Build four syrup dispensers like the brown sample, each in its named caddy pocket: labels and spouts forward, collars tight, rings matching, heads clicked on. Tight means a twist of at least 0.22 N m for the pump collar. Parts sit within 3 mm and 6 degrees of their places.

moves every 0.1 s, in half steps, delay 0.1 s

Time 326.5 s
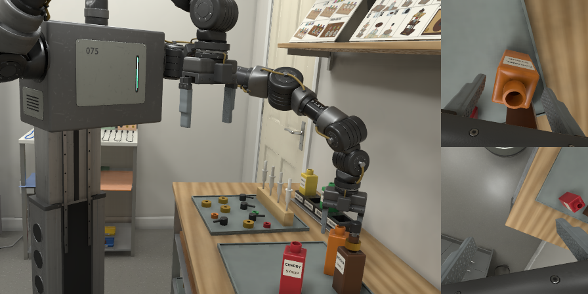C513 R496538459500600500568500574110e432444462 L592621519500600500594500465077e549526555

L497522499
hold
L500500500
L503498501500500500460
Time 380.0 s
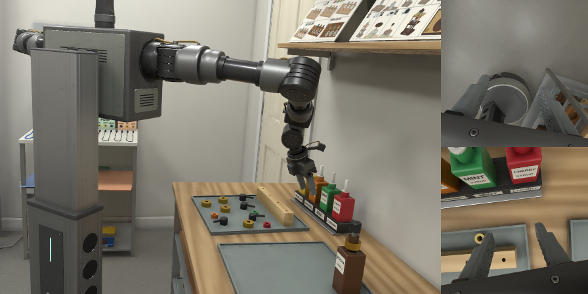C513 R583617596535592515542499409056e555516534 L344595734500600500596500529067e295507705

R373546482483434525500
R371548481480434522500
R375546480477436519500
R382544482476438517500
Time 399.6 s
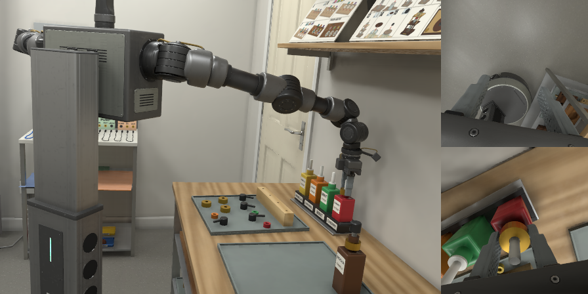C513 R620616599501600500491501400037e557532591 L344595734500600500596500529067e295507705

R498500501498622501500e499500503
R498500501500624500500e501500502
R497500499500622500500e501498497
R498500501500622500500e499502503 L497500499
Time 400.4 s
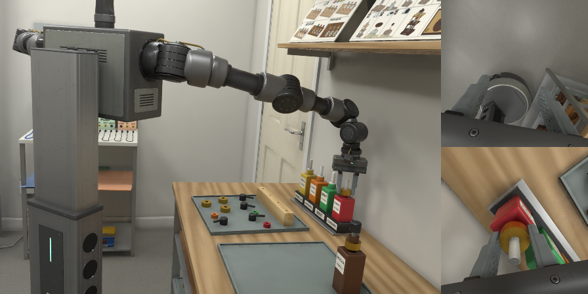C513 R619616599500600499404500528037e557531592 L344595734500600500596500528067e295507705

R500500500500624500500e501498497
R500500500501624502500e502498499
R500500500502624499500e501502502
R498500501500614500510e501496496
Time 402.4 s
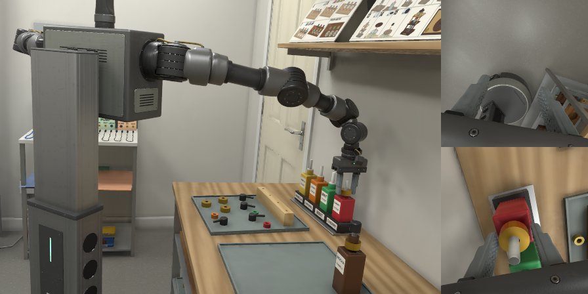C513 R619616599500600500406500465046e559525585 L344595734500600500596500528067e295507705

R499498504500376500500e499500503
R498500501500378500500e502498499
R500500500500378500500e500498500
R499500498500378500500e500500500 L499500498
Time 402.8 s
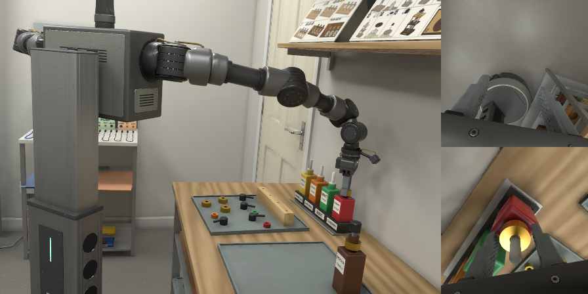C513 R619616599500600500457500410046e559525585 L344595734500600500596500528067e295507705

R500500500500378500500e498502501
R500500500500376500500e501502502
R500500500500378500500e500500500
R500498500500378500500e501496497
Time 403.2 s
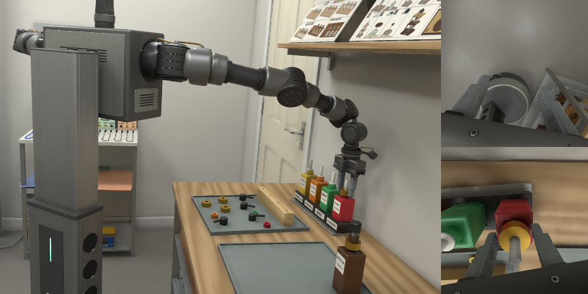C513 R619616599500600500551500414046e559525586 L344595734500600500596500528067e295507705

R500500500500378500500e499500498
R500500500500378500500e500502500
R500500500500378500500
R500500500500386500494
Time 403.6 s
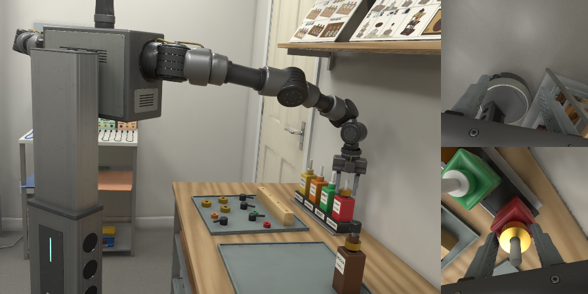C513 R619616599500600500597500475046e559525585 L344595734500600500596500528067e295507705

R499500498500426500500
hold
R499498498500496500494
hold
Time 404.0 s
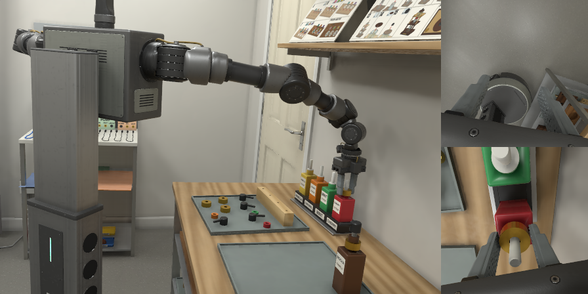C513 R619616599500600500592500539040e560522583 L344595734500600500596500529067e295507705

R499500498500502500494
hold
hold
R500500500500508500500
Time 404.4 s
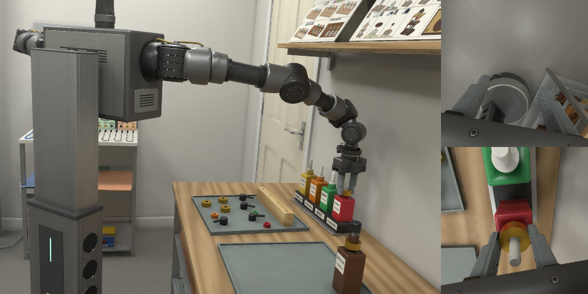C513 R619616599500600500592500538038e560522583 L344595734500600500596500529067e295507705

R500500500500548500500e496520512
R500500500500594500500
R500500500500618500500
R500500500500622500500
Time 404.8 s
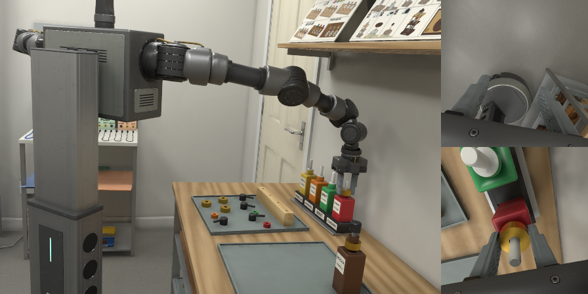C513 R619616599500600500600500506038e559525585 L344595734500600500596500529067e295507705

R500500500500620500500
R500500500500622500500
R500500500500622500500e494514515
R499500503500622500500e499502503
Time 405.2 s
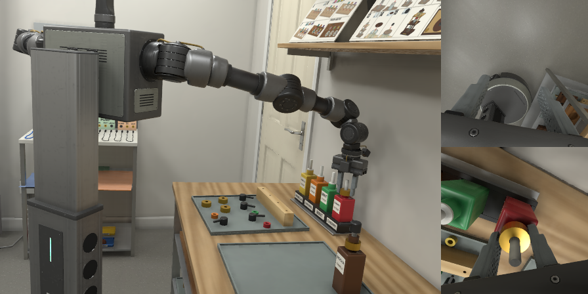C513 R620616599500600500568500427038e557532591 L344595734500600500596500529067e295507705

R500500500500624500500e501496497
R500500500500624500500e501500502
R500500500500622500500e499502503
R500500500500622500500e500500500
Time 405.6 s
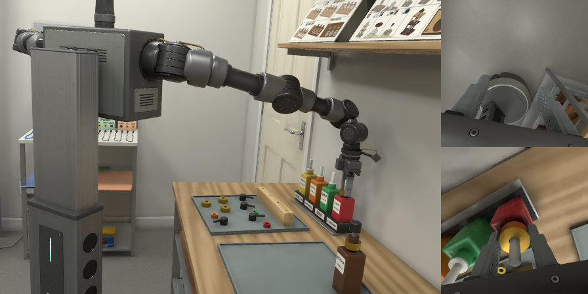C513 R619616599500600500499500400038e557532592 L344595734500600500596500528067e295507705

R500500500500622500500e501498497
R500500500500624500500e500500500
R500500500500624500500e500500500
R500500500500624500500e501500502
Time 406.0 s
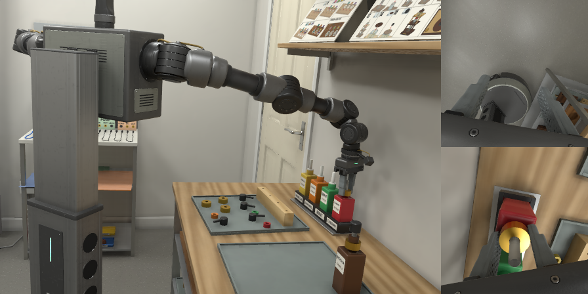C513 R620616599500600500416500446038e557532592 L344595734500600500596500528067e295507705

R498500501500622500500e500500500
R498500501500624500500e500500500
R500500500500622500500e501498497
R500500500500622500500e499500498
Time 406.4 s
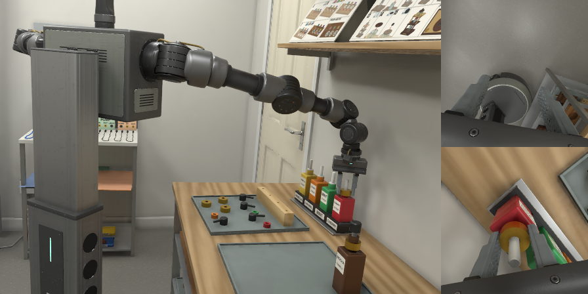C513 R619616599500600500405500531038e557532592 L344595734500600500596500529067e295507705

R500500500500622500500e499502503
R500500500502614499500e501498497
R499500498502574499500
R499500498500532500504
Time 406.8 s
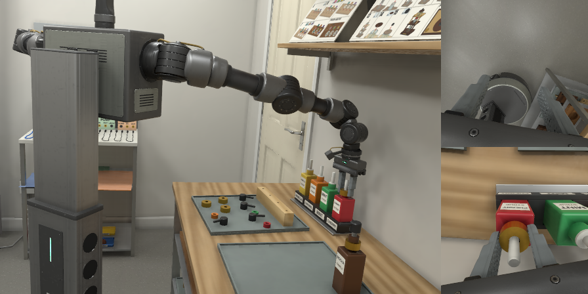C513 R620616599500600500461500592037e557532592 L344595734500600500596500529067e295507705

R498500501500508500504
R500500500
hold
hold
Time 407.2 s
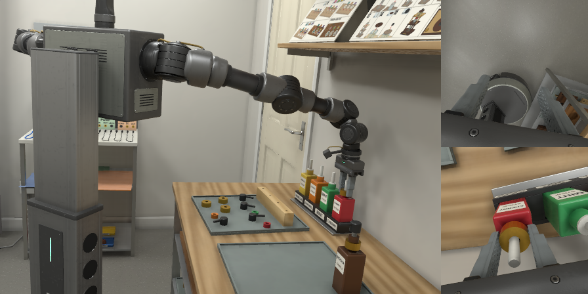C513 R619616599500600500473500596037e557532592 L344595734500600500596500529067e295507705

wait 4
R501502502
hold
hold
R501502502500546500500e499502503 L500500500
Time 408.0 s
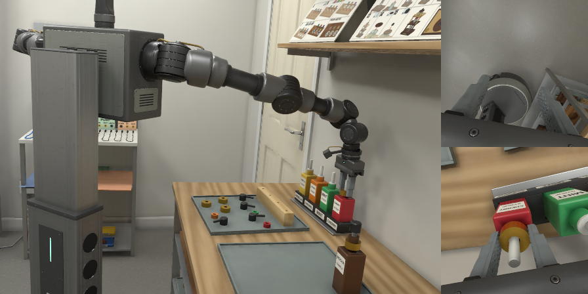C513 R619616599500600500473500596037e557532592 L344595734500600500596500528067e295507705

R501502502500584500500e497502499
R501502502500570500500
R501502502500528500492
hold
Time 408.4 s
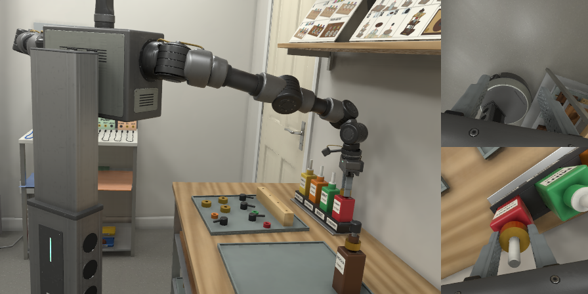C513 R620616599500600500512500599037e556532592 L344595734500600500596500528067e295507705

hold
hold
hold
R499502503500518500500
R499502503500530500500
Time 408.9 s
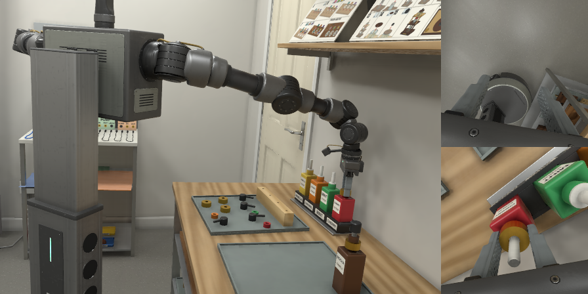C513 R620616599500600500514500599036e556532592 L344595734500600500596500528067e295507705

R499502503500526500500
hold
hold
R501502502503502501511
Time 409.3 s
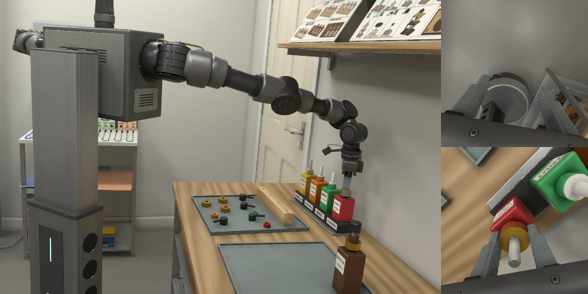C513 R619616599500600499527501596037e556533593 L344595734500600500596500528067e295507705

hold
R501502502500502500500
hold
R499500496500502500500
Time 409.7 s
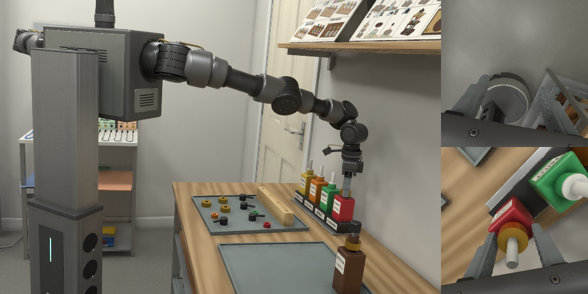C513 R620617599500600500527500596048e556533593 L344595734500600500596500529067e295507705

L500500500
hold
hold
hold
R492468503500492500500e512460479
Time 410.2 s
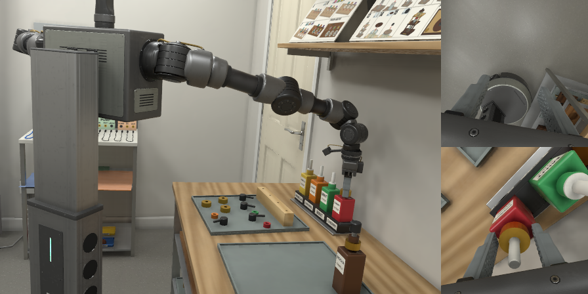C513 R619617599500600500528500596048e556533592 L344595734500600500596500529067e295507705

R480440503500480500508e529424437
R464448506500462500500e531426394
R452476508500448500500e518456388
R447496512500442500500e507478411
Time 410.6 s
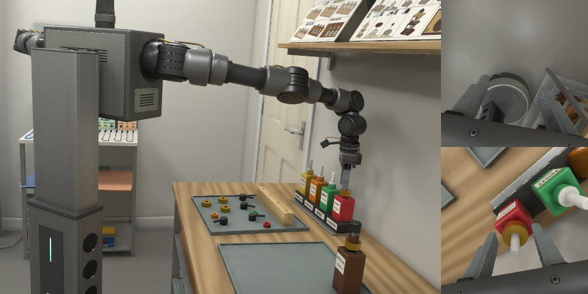C513 R616609600500600500515500599050e560522581 L344596734500600500596500528067e295507705

R440506516501434502500 L500500500
R422516520501416502500
R404524523501398502500
R396528519501390502500 L500500500
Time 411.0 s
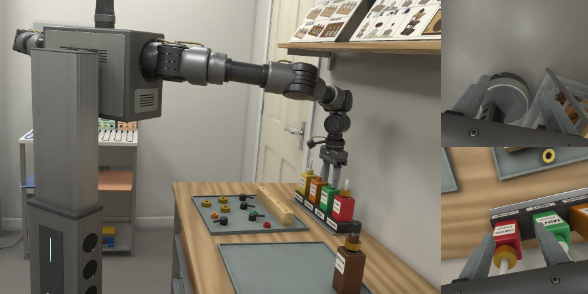C513 R603610603500600500465500594056e561519564 L344595734500600500596500529067e295507705

R395528519501386502500
R395530521501386502500
R396530523500386500500
R396530523500386500500
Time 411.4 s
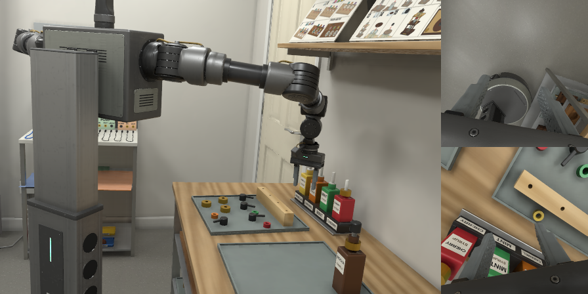C513 R582616607500600500408500540056e561520557 L344595734500600500596500529067e295507705

R395528521499388503500
R395528521499390503500e502506525
R396528523501388502500
R396528523501386502500
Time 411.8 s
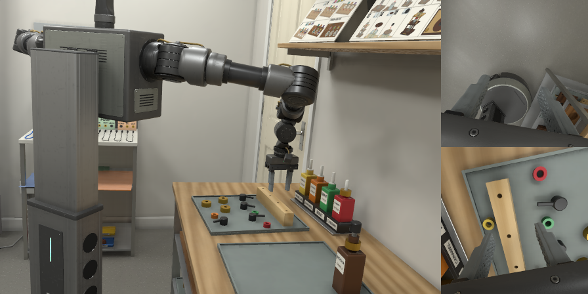C513 R563621611500600500405500470056e561522559 L344595734500600500596500529067e295507705

R396528523501386502500
R396528523500388500500 L498500501
R398528523500388500500e493526572
R397528521500388500500e489526580
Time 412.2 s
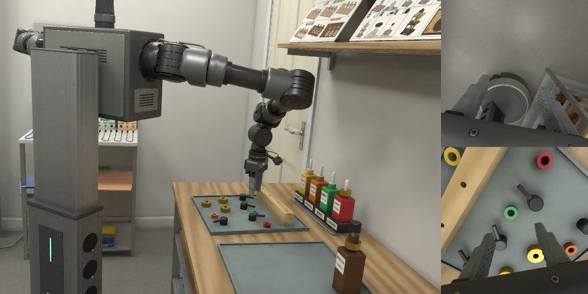C513 R538628616500600500466500406056e561526569 L344595734500600500596500528067e295507705

R403526521500394500500e487528579
R421522517500414500500e485528567
R445514513501440502500e487520547
R472508505501470502500 L501498497
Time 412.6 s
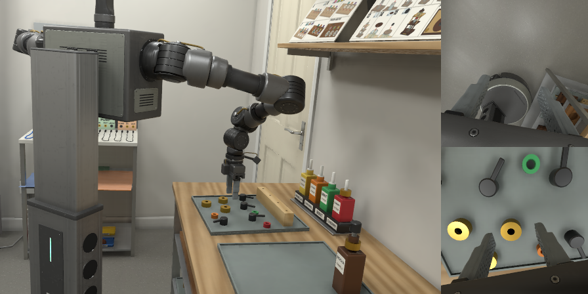C513 R519633621501600500538500407056e558532585 L344596734500600500596500529067e295507705

hold
R500500500500500500500
hold
hold
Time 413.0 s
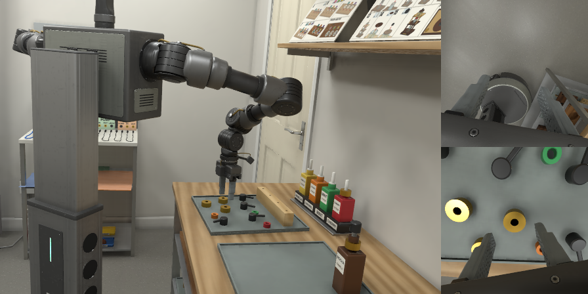C513 R515634621500600500550500413056e557533588 L344595734500600500596500528067e295507705

R500522500
R500546500
R501556497
R502550499
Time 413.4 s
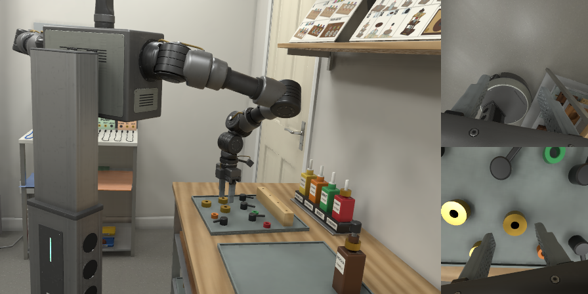C513 R515639621500600500550500413056e556536589 L344595734500600500596500529067e295507705

R500540500
R500530500 L501500502
R500514500
L500500500
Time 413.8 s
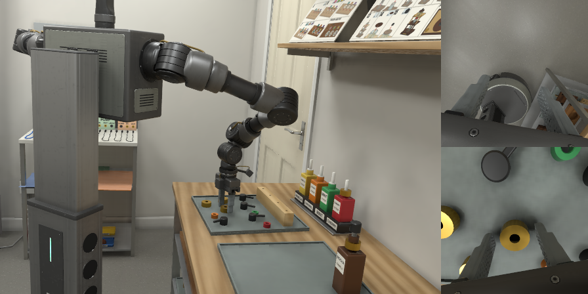C513 R516648621500600500550500413056e554542589 L344595734500600500596500529067e295507705

L499500498
R500500500500500500460
R500500500500500500460
R500500500500500500460
R500500500500500500460
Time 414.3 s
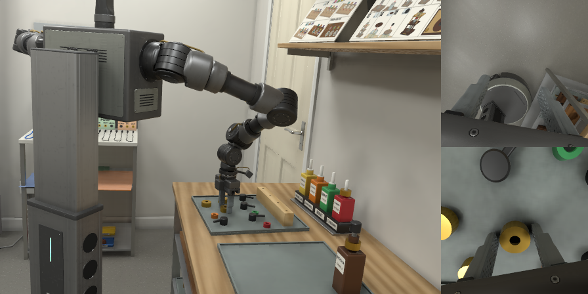C513 R515648621500600500550500413040e554542589 L344595734500600500596500528067e295507705

hold
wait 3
R515468499500494500500
R534440499500484500500
R570430499500468500500
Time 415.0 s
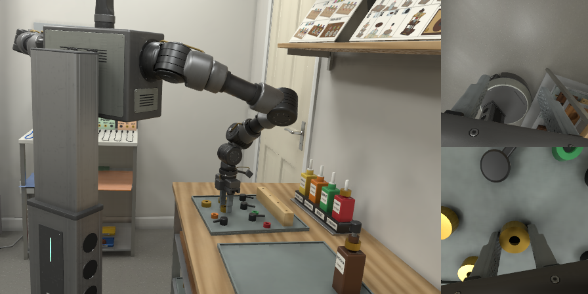C513 R516646621500600500551500414037e555541588 L344596734500600500596500529067e295507705

R601438499500452500500e524432447
R620444499498446501500e521434444
R622446498500444500500e514444449
R622446498500444500500 L500500500
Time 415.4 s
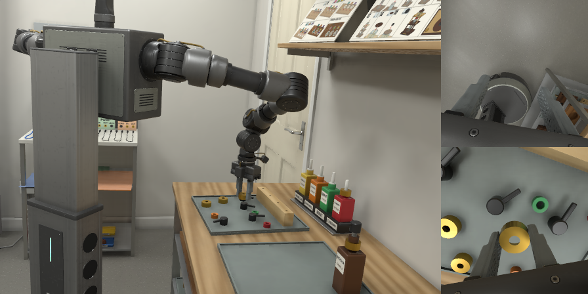C513 R535633621500600500574500433037e560527578 L344595734500600500596500529067e295507705

R622444498500444500500 L500500500
R620442497499444498500
R620444497499444498500
R620444499499444498500
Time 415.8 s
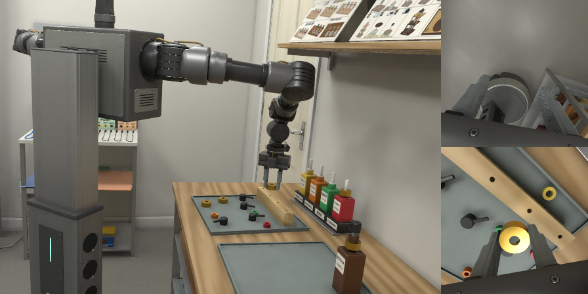C513 R560621621500600500595500467037e562518570 L344595734500600500596500529067e295507705

R620446499500444500500
R621444501500442500500e498468530
R621444501499442498500e499468547
R623444500499442498500e496474567
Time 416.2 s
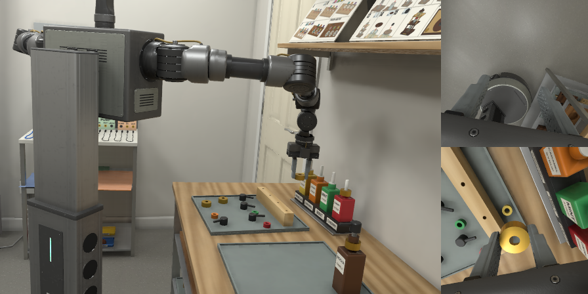C513 R585610620499600500600501507037e562513572 L344595734500600500596500529067e295506705

R614448501499446498500e491486584 L498500501
R598454502499454498500e484494594
R572466501499466498500e481506587
R539482501499480498500e487512555
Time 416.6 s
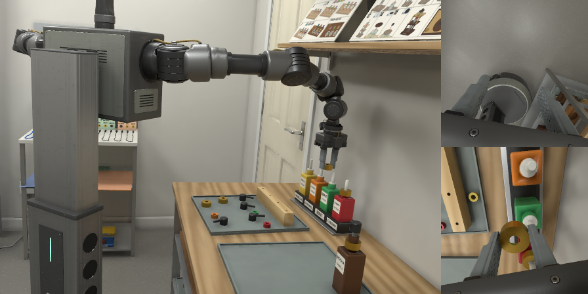C513 R609599620499600500590501543037e560509588 L344595734500600500596500528067e295507705

R513494502
hold
hold
hold
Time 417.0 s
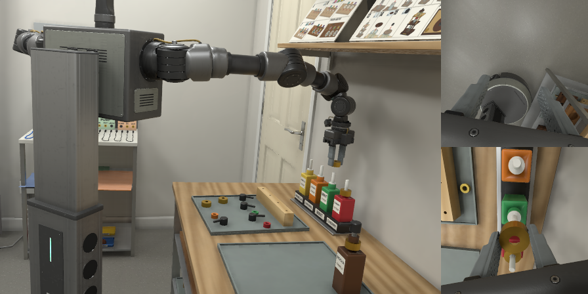C513 R614596621500600500586500551037e558510595 L344595734500600500596500529067e295507705

hold
hold
hold
R499500498
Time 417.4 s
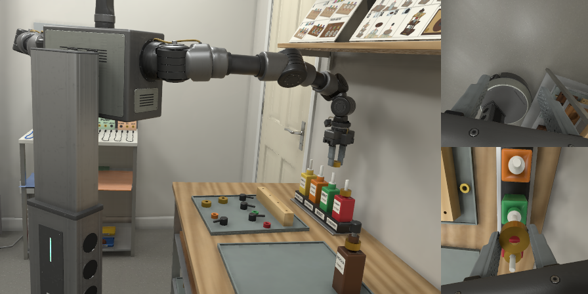C513 R614596621500600500586500551037e558510595 L344595734500600500596500529067e295507705

hold
R499500498 L502500499
R499500498
R499514498
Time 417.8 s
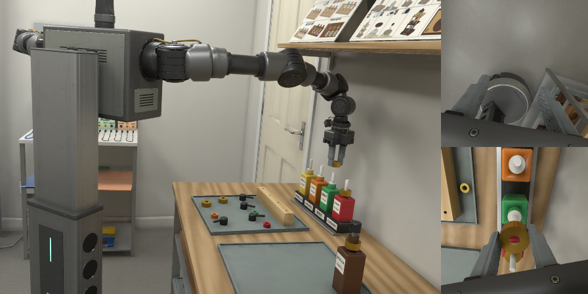C513 R614596620500600500586500551037e558510595 L344595734500600500596500529067e295507705

R500538500
R498552501
R500548500
R500544500
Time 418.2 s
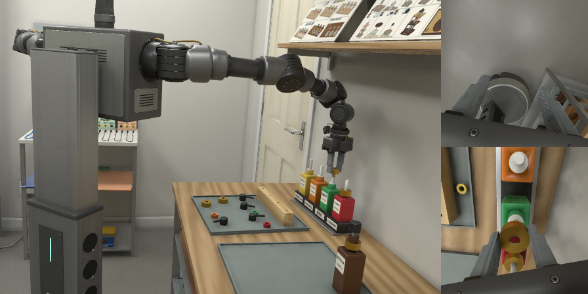C513 R613604620499600500586501551037e558515596 L344595734500600500596500529067e295507705

R500546500
R500544500
R501536502 L498500501
R501522502
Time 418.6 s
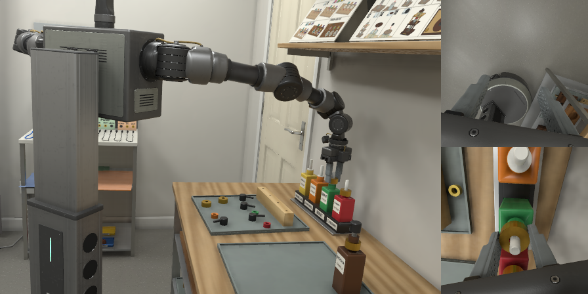C513 R613613620499600500586501551037e556522598 L344595734500600500596500528067e295507705

R500510500
hold
R500508500500500500500
hold
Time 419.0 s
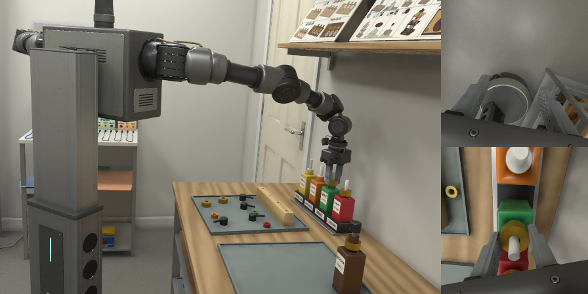C513 R613614621500600500586500551037e556524599 L344595734500600500596500529067e295507705

hold
hold
R500508500500548500500
R500508500500598500500
R500508500500622500500e480542534
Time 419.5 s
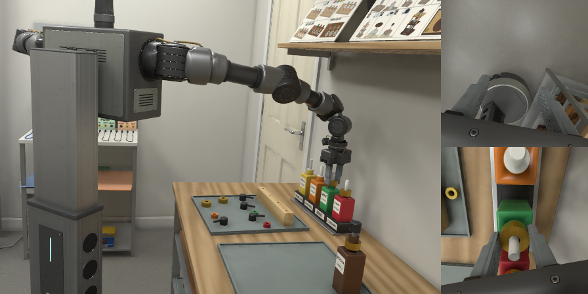C513 R613614621500600500591500541037e556525599 L344595734500600500596500529067e295507705

R500508500500624500500e481536532
R498508501500624500500e489522518
R499508498500624500500e497508503
R500508500501624502500e499504498
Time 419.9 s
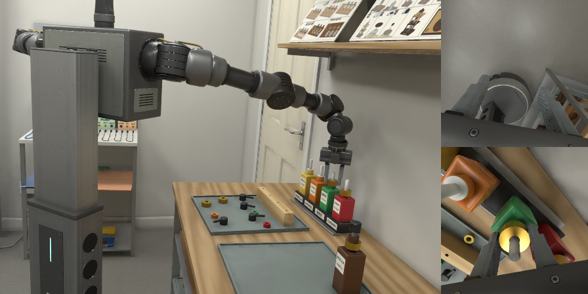C513 R613614621501600500590500456037e553531604 L344595734500600500596500529067e295507705

R500508500501624502500e500504500
R498508501500624500500e499504503
R498508501500624500500e500502500
R498508501501624502500e501500497
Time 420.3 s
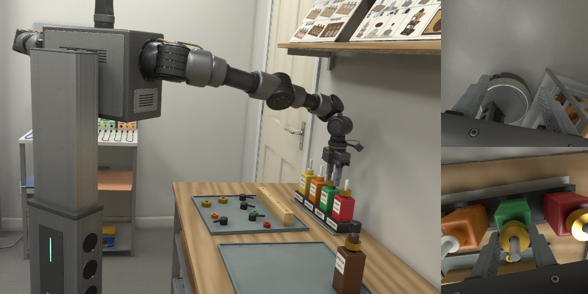C513 R613614621500600500534500406037e552531604 L344595734500600500596500528067e295507705

R498508501501624502500e500504500
R498508501501624502500e499506503
R498508501501624502500e500504500
R498508501501624502500e501500496
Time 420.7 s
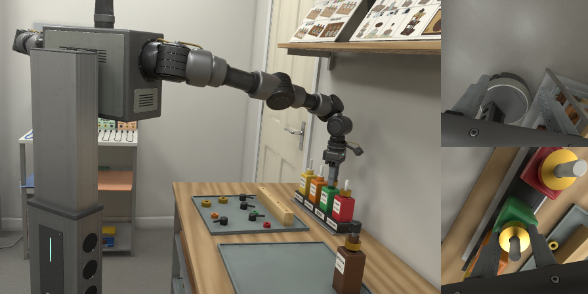C513 R613615620501600500440500420037e552531604 L344595734500600500596500528067e295507705

R498508501501624502500e499502498
R498508501501624502500e498506501
R498508501500624500500e500504500
R498508501500624500500e502498495
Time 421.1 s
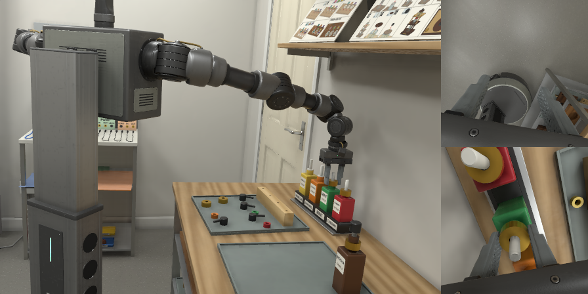C513 R613615620500600500400500495037e552531604 L344595734500600500596500529067e295507705

R500508500501624502500e499504498
R500508500501622502500e499506503
R498508501500624500500e500504500
R498508501500624500500e501500496
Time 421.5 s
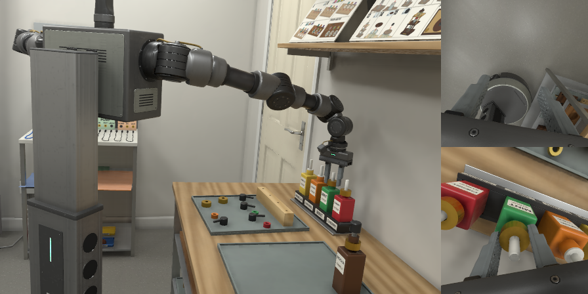C513 R613615620500600500433500574037e552531604 L344595734500600500596500529067e295507705

R499508498500618500510e498506501
R499508498501576502509
hold
R502504499500506500500
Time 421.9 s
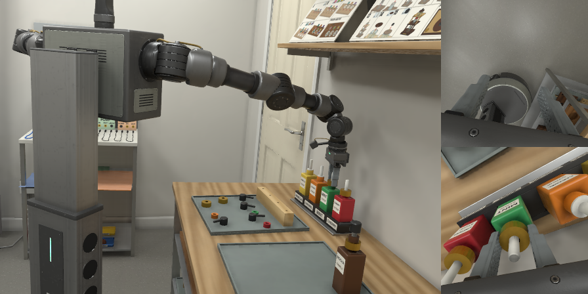C513 R613615620500600500502500600043e552531605 L344595734500600500596500529067e295507705

R503498501500492500500
R500498500500452500500
R497498499500406500500
R500498500502382499500
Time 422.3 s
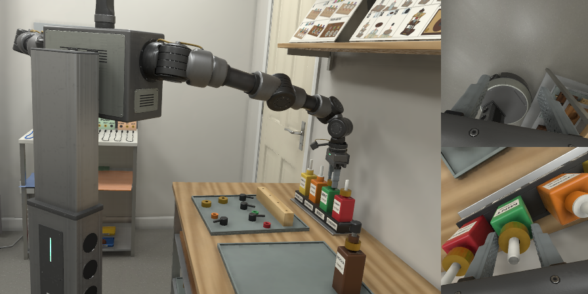C513 R613616620500600500491500600046e553531604 L344595734500600500596500529067e295507705

R500498500502378499500
R499500498500376500500e508478480
R500500500500376500500e501494497
R499500504500378500500e498502505
